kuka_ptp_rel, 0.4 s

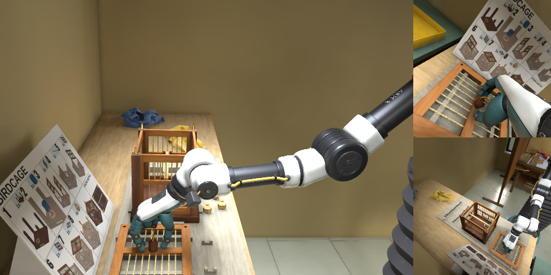R joints 40 5 45 -1 -48 9, 646 -298 56, 0 0 -100, 99 -17 0, 35, tips 15 22 124, 23 71 126, 6 72 125, -10 40 66, -21 39 60. Torso joints 446. Base. Camera 743 490 621, -25 -91 -34, -97 25 5

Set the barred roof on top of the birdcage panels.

PTP_REL {A1 0.29, A2 -0.11, A3 -0.65, A4 -0.32, A5 -0.13, A6 0.02}
GRIP(34.6)
